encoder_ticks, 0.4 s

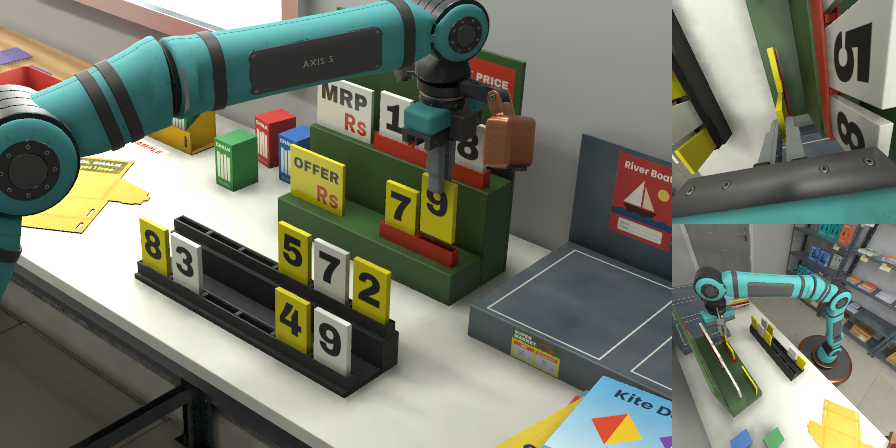R joints 29 23 64 1 91 69, 788 -398 172, 3 0 -100, 99 -14 3, 7. Camera -415 -1052 844, 73 50 -48, 57 -82 1
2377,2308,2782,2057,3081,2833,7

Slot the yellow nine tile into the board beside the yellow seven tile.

2376,2309,2785,2057,3073,2834,0
